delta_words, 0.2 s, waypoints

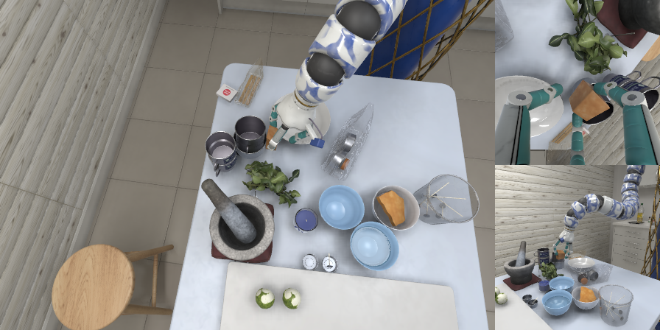R 71 643 318, -27 96 -10, -96 -26 12, 55, tips 0 -34 146, 32 18 147, -31 18 147. Camera 761, -2 94 35, 100 2 0

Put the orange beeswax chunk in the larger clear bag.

R up 10 tipaway 0 close 15t500500500i493499499m507499498
